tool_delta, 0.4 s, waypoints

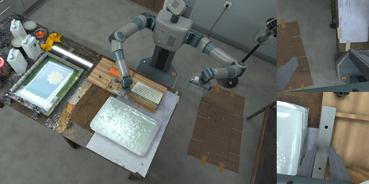R 40 1549 760, -6 100 3, 46 0 89, 29. L 599 1393 749, 0 100 0, -92 0 39, 128. Base. Camera 1579, 9 88 46, 99 -11 0

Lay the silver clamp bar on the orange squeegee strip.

R524496483500495500491 L500500500 B500500500
